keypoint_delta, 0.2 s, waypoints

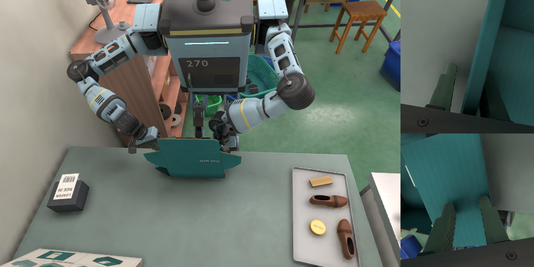R -251 842 577, 46 89 -3, -89 46 7, 30. L 30 917 538, 10 93 -34, -99 13 6, 27. Base. Camera 1280, -7 79 61, 100 9 0

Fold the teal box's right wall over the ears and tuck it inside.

R527503497501500499487504500 L500512501503499496503498497
